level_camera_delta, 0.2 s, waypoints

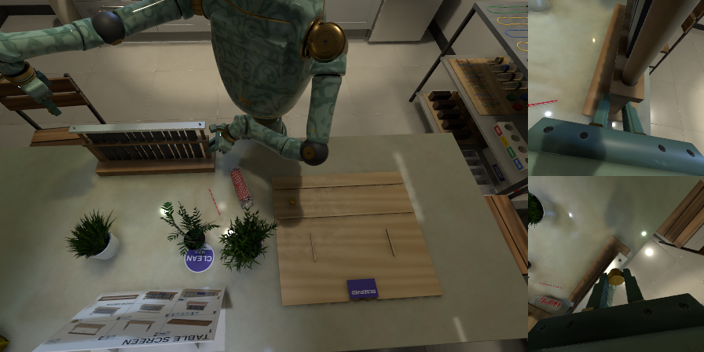R -658 657 594, 0 100 -2, -80 1 60, 26. L -211 918 628, -73 68 -4, -4 1 100, 21. Base. Camera 1013, 2 88 48, 100 -2 0

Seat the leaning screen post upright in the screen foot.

R500502500500508498474 L500501500501500499524 B500500500
